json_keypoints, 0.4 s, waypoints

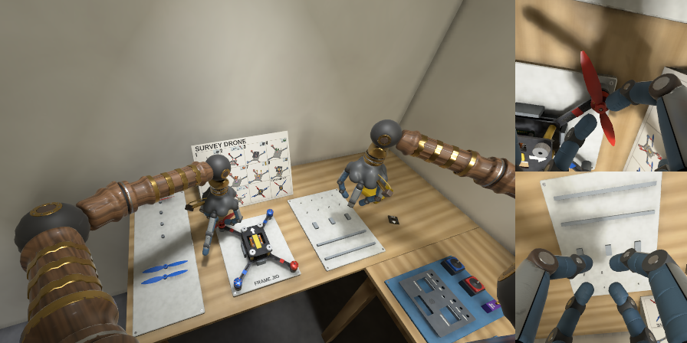R 552 -399 190, 0 0 -100, 80 61 0, 38, tips 0 -29 179, 29 0 179, 0 29 179, -29 1 179. L 685 72 58, 0 0 -100, 57 82 0, 24, tips 0 22 163, 143 0 160, 0 -22 163, -143 0 160. Base. Camera 116 170 852, 68 -28 -68, -33 -94 6
{"right": {"points": [551.6, -399.2, 309.7, 528.7, -416.9, 189.7, 575.2, -381.6, 189.8], "thumb": [0.0, -28.9, 179.0], "index": [28.8, -0.2, 179.0], "middle": [-0.2, 29.0, 179.0], "ring": [-28.6, 0.5, 178.9]}, "left": {"points": [684.5, 71.9, 177.5, 697.2, 90.1, 57.6, 671.9, 54.1, 57.5], "thumb": [0.0, 21.7, 162.8], "index": [142.5, 0.1, 160.5], "middle": [-0.1, -21.9, 163.2], "ring": [-143.0, 0.0, 160.4]}, "base": [0.0, 0.0, 0.000]}

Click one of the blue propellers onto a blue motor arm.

{"right": {"points": [551.4, -399.3, 309.7, 528.4, -417.1, 189.7, 575.1, -381.6, 189.8], "thumb": [0.0, -29.5, 179.1], "index": [29.4, -0.4, 179.1], "middle": [-0.7, 29.8, 178.6], "ring": [-28.7, 0.4, 178.9]}, "left": {"points": [671.6, 94.1, 199.6, 684.8, 112.0, 79.7, 658.7, 76.8, 79.5], "thumb": [0.0, 21.7, 163.3], "index": [146.2, 0.1, 157.8], "middle": [-0.2, -22.3, 163.2], "ring": [-145.9, 0.0, 157.3]}, "base": [0.0, 0.1, 0.000]}
